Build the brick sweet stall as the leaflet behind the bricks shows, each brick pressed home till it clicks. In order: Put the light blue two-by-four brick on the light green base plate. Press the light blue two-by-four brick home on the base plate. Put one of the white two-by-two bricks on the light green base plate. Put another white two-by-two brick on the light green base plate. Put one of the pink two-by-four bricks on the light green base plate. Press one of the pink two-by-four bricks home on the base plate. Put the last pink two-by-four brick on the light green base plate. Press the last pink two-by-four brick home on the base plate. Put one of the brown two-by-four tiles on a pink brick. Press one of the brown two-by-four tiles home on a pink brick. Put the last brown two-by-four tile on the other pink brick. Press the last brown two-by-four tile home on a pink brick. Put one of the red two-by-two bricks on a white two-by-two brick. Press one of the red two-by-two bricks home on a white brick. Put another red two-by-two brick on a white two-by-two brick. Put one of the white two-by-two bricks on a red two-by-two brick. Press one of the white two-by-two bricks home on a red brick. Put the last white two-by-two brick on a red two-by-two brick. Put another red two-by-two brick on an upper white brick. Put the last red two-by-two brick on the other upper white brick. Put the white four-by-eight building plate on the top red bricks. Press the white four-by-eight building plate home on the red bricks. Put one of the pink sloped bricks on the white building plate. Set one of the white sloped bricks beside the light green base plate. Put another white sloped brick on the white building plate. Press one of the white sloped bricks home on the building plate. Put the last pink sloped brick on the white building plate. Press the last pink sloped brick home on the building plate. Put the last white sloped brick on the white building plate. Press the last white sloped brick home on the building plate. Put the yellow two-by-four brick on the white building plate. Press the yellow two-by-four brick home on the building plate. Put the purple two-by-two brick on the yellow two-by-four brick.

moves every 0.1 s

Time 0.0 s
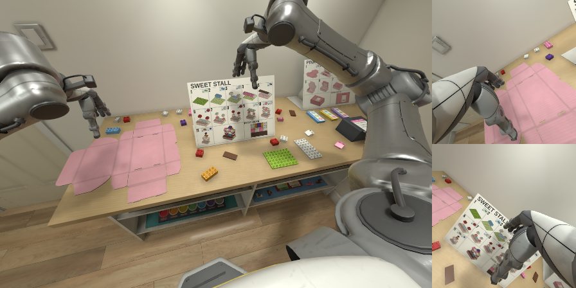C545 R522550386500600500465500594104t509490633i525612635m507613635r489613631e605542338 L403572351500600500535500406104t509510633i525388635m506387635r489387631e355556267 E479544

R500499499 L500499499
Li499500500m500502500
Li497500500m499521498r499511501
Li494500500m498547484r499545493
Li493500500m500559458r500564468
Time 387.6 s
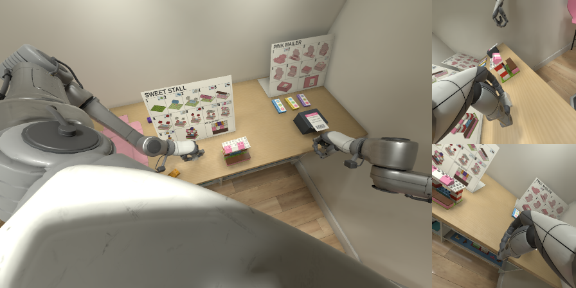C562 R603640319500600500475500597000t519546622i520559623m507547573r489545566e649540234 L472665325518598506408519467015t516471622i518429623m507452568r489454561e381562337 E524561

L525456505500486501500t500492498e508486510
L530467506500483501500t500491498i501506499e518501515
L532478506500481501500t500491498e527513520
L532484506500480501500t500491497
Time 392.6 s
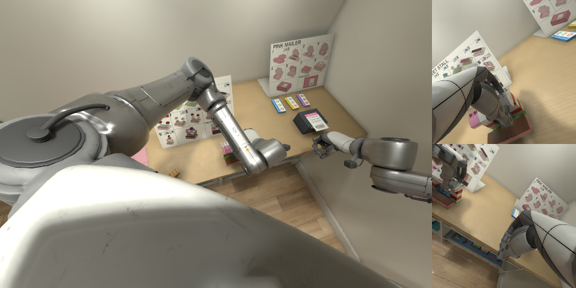C562 R602641320500600500475500597000t519546622i520559623m507547573r489545566e648540234 L533656338496599514535515407015t516471622i518429623m507451568r489454560e477579353 E524561

Ri500498499 L497501504
hold
L498502500
L499503499
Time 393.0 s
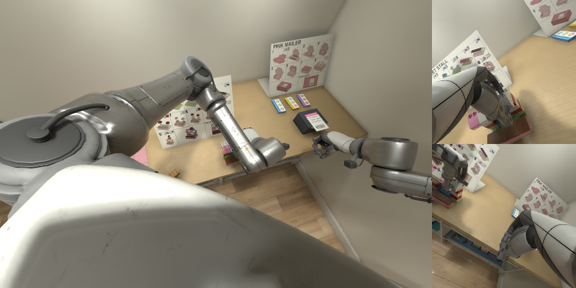C562 R602641319500600500475500597000t519546622i519559623m507547573r489545566e648540234 L533656339496599514535515407015t516471622i518429623m507451568r489454560e476578353 E524561

L499504499t500491498e503500499
Le503500499
L498500499
L499499499t500496499i500503499
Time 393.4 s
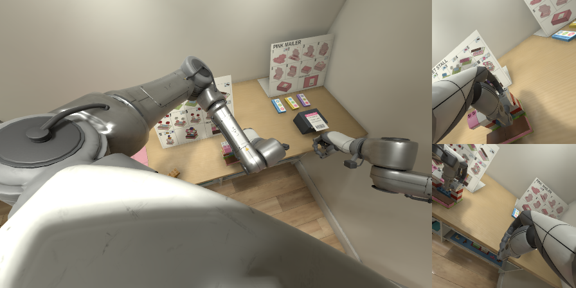C562 R602640320500600500475500597000t519546622i519559623m507547573r489545566e648540234 L533656339496599514535515408014t516471622i518429623m507451568r489454560e477578353 E524561

L499499500t500501500i500501500
Li500499500
Lt500501500
Lt500501500i500499500
Lt500502500i500499500
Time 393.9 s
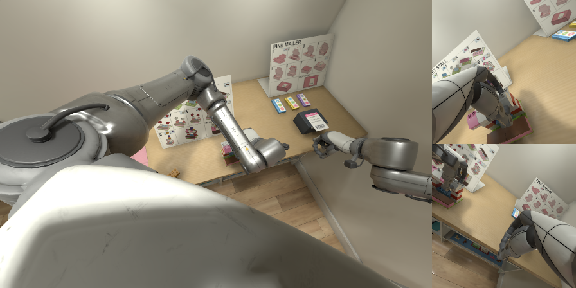C562 R602640319500600500475500597000t519546622i519559623m507547573r489545566e648540234 L533656339496599514535515407017t516472622i518427623m507451568r489454560e477578353 E524561

Lt500503500i500497500
hold
Rt501503499 Lm500501503r500501503
Lm500501506r500501506
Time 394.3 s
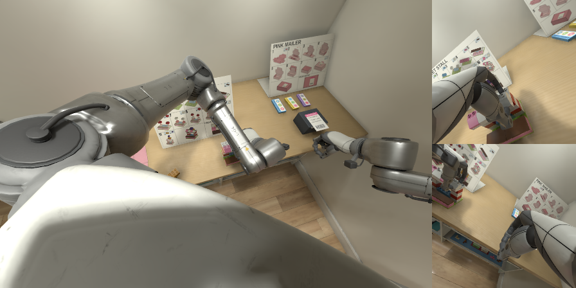C562 R602640319500600500475500597000t519546622i519559623m507547573r489545566e648540234 L533656339496599514535515407020t516475622i518424623m507452569r489454562e477578353 E524561

L498496499i499499500m500500506r500501506
L498490499m500500507r500501506
L499486498498500499500m500500506r500501505
L499487496494500498500m500501505r500502504
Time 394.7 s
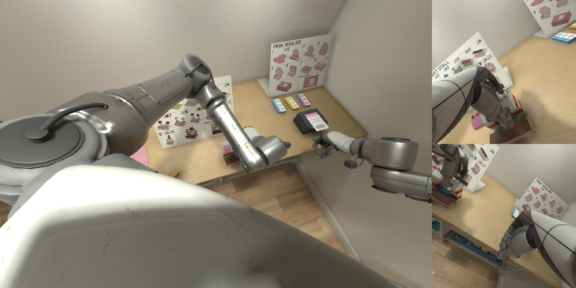C562 R602640319500600500475500597000t519546622i519559623m507547573r489545566e648540234 L533653338497599512535512407020t516475622i517424623m507452578r489456570e476577354 E524561

L498489493491500497500m500501503
L497491493490500497500e489492506
L498493494492500498500
hold
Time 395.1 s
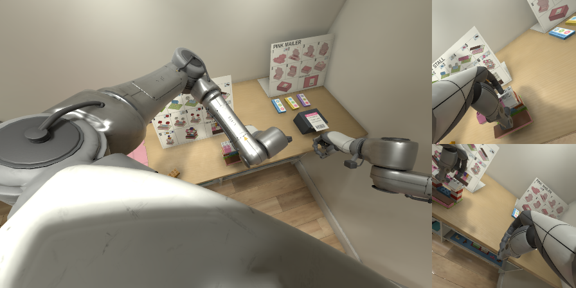C562 R602640319500600500475500597000t519546622i519559623m507547573r489545566e648540234 L533649335500600500535500406020t516475622i517424623m507453580r489457571e472574356 E524561

hold
L499499499
Rt501502499 L499499499t500497500i500503500
Lt501495500i501504500
Li501504500
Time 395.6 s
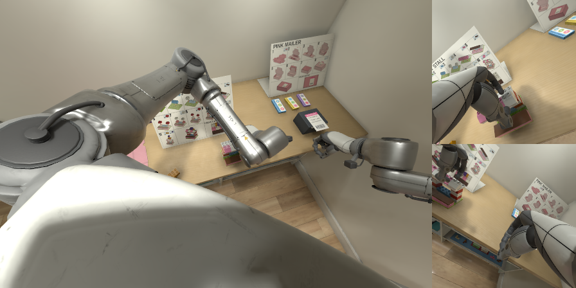C562 R602640319500600500475500597000t519546622i519559623m507547573r489545566e648540234 L533649335500600500535500406017t516473622i517426623m507453580r489457571e471574356 E524561

Lt501495500i501504500
Lt501495500i500504500
Li500504500
Lt501495500i500504500
